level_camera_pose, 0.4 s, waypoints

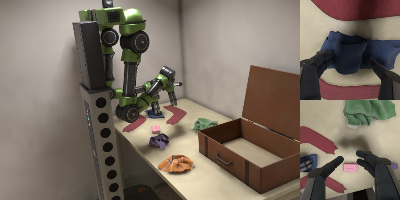R 90 624 1802, 16 98 8, 14 6 -99, 30, tips 0 -24 145, 12 23 146, -12 23 146. L -32 789 2105, 0 100 0, -30 0 95, 78, tips 0 48 145, 12 -47 146, -12 -47 147. Base. Camera 815, -3 31 95, 100 9 0
R523656701516598508514506401030t500500500i500500500m500500500 L492697776500600500470500595078t500500500i500500500m500500500 B500500500

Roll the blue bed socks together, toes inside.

L492698776500600500470500595055t500488500i500512500m500512500
